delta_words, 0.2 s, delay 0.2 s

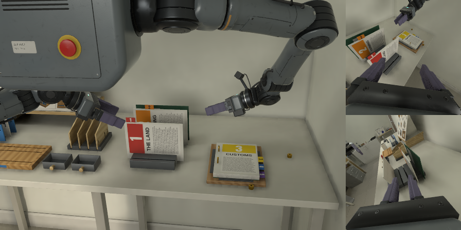R 117 497 1148, -89 38 25, 36 24 90, 27. L -189 435 981, 78 56 26, 32 0 -95, 94. Base. Camera 673, -2 41 91, 100 4 0

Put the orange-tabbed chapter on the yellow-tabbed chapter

R left 32 away 43 tipaway 8 ccw 10 tipright 11 open 1 L right 0 tipaway 0 B500500500
